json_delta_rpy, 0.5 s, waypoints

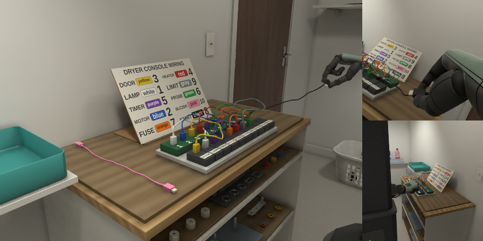R 170 -332 1042, 44 -47 -77, 17 -79 59, 2, tips 20 42 148, 21 73 149, 9 54 76, -13 51 68. Base. Camera 1408 -30 1267, -72 -62 -32, -65 76 0

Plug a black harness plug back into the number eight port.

{"arm": {"position": {"x": -31.9, "y": 5.4, "z": 36.9}, "rotation": {"roll": -0.6, "pitch": -19.9, "yaw": -15.0}, "grip": 0.00, "thumb": {"thumb_x": 4.0, "thumb_y": 30.4, "thumb_z": -13.4}, "index": {"index_x": 6.0, "index_y": -31.0, "index_z": -14.0}, "middle": {"middle_x": 0.0, "middle_y": 0.0, "middle_z": -0.1}, "ring": {"ring_x": 0.0, "ring_y": 0.0, "ring_z": -0.1}}}
